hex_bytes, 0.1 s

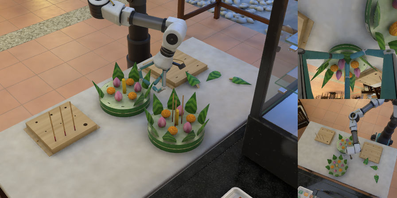R -3 977 1302, -33 94 5, -59 -17 -79, 21, tips 0 -17 166, 14 8 166, -15 8 166. Base. Camera 1056, -1 62 78, 100 1 0

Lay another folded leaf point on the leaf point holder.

8447A777B80A8256E6E508008008007FE7FF80C800800800800800800
